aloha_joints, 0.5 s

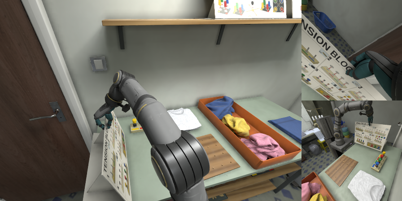R joints -40 15 -29 77 40 82 -79, 437 212 1097, 0 -6 -100, 3 100 -6, 0, tips 13 34 104, 21 44 105, 5 44 105. Torso joints 491. Base. Camera 25 135 1482, 80 -22 -56, -27 -96 0
[-0.700, 0.254, -0.511, 1.349, 0.701, 1.437, -1.373, 0.00, 0.013, 0.034, 0.104, 0.021, 0.044, 0.105, 0.005, 0.044, 0.105, 0.491, 0.000, 0.000, 0.000]

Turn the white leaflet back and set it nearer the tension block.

[-0.689, 0.258, -0.510, 1.302, 0.704, 1.478, -1.353, 0.00, 0.015, 0.054, 0.095, 0.017, 0.034, 0.100, 0.004, 0.035, 0.099, 0.491, 0.000, 0.000, 0.000]
